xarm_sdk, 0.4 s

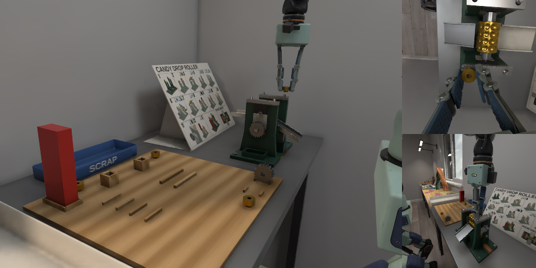R 364 -393 219, -1 1 -100, 95 32 0, 23. Base. Camera 150 548 312, 47 -84 -28, -87 -49 3
arm.set_servo_cartesian([363.8, -393.4, 218.7, -179.9, -0.6, 108.9])
arm.set_gripper_position(142)
base.move(0.0, 0.0, 0.0)

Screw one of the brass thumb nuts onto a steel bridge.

arm.set_servo_cartesian([364.9, -394.3, 215.7, -179.8, -0.6, 108.3])
arm.set_gripper_position(79)
base.move(-0.2, -0.1, 0.0)
